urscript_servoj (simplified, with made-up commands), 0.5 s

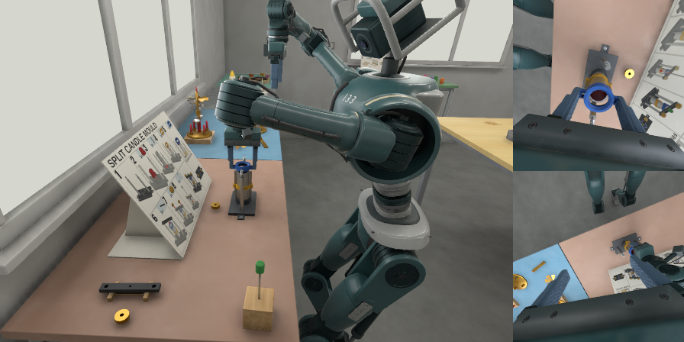R joints 131 46 -89 111 -51 108 -109, 329 -179 392, -1 0 -100, 0 100 0, 110. L joints 103 8 -104 93 103 -78 0, 411 -34 149, 0 1 -100, 99 14 0, 64. Torso joints 425. Base. Camera 216 826 558, 15 -89 -44, -98 -18 2
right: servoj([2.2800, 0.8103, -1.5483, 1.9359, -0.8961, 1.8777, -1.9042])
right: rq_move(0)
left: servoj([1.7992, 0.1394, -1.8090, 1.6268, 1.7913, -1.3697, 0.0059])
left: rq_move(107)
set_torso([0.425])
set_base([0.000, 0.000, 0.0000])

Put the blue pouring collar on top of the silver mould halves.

left: servoj([1.7876, 0.1375, -1.8167, 1.6302, 1.7791, -1.3601, 0.0114])
left: rq_move(121)
set_base([0.000, 0.000, 0.0003])
